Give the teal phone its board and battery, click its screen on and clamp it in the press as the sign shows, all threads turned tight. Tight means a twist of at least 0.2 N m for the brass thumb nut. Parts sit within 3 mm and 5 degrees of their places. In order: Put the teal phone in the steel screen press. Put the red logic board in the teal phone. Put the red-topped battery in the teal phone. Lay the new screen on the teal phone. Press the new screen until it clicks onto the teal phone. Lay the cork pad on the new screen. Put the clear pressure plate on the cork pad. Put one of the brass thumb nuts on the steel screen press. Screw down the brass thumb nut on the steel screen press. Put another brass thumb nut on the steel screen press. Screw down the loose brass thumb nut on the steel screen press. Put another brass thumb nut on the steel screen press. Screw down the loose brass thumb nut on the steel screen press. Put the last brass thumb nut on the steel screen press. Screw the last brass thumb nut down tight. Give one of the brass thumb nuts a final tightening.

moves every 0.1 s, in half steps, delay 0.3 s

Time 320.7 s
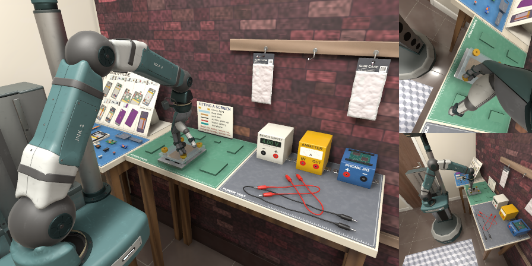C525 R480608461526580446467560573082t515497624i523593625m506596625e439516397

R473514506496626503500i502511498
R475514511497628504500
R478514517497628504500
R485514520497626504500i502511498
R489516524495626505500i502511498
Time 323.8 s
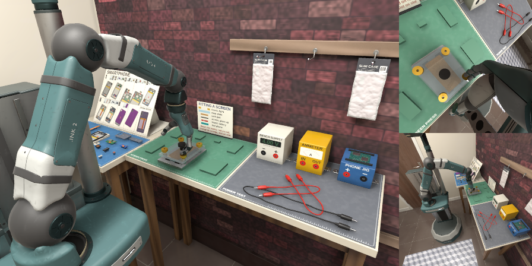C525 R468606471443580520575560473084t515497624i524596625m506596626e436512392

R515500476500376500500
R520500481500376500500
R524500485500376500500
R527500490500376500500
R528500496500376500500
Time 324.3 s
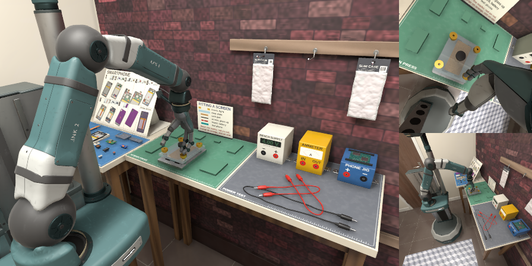C525 R470606462457580458557560556083t515497624i524596625m506596626e437513393

R527500504500376500500
R526500511500376500500
R522500515500376500500
R518500518500376500500
R513500522500376500500
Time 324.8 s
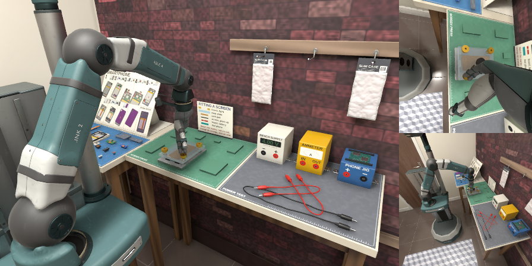C525 R480606460525580446467560573083t515497624i524596625m506596626e439516397

R507500525500376500500
R502500528500376500500
R497500527500378500500
R491500525500376500500
R487502522500384500500
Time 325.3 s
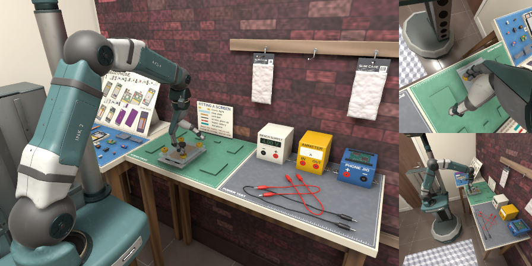C525 R485606468560580499420560502083t515497624i524596625m506596626e438516398

R490514513500426500500
R497524504500480500500
R505520493500544500500
R514516484500594500500m500501500
R515514480502620500500i500505499
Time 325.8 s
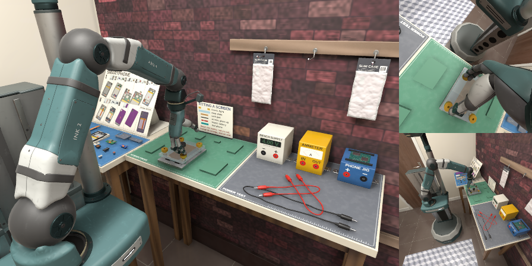C525 R482607475539580546448560439083t515497624i524595625m506596626e437515397

R513512476502628498500i500507499m500503500
R506512473502628498500i501508499m501504500
R500512472502626500500i501508499
R494514473500626500500i501509499m501504500
R488514473500626500500i501510499m501504501
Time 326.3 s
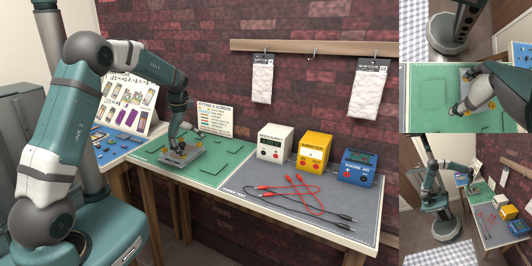C525 R484608469560580505420560492080t515497624i523591626m506594625e438516399

R483514478500626500500
R479514481500628500500i501511498
R476516487498628502500
R473516494498626502500i501511498
R474516499496626503500i501512498
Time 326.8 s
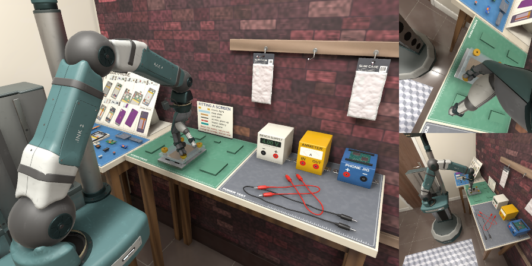C525 R480608461526580446466560573082t515497624i523593626m506596625e439516397

R474514505496626503500i501513497m501504500
R477516511497626504500
R480516517497626504500
R485514520497628504500i501514497
R489514522497618504500
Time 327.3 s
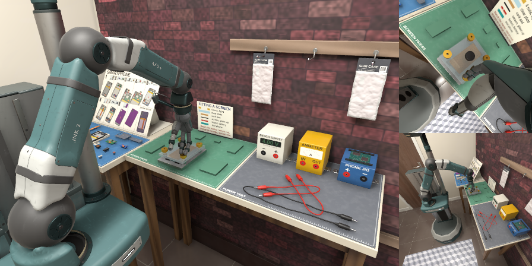C525 R472608461469581451544558569082t515497624i524593626m507596625e438514394

R494516515497578504500
R497516506494532503500i501514496m500503501
hold
R496516499496502503500
Rm500503501
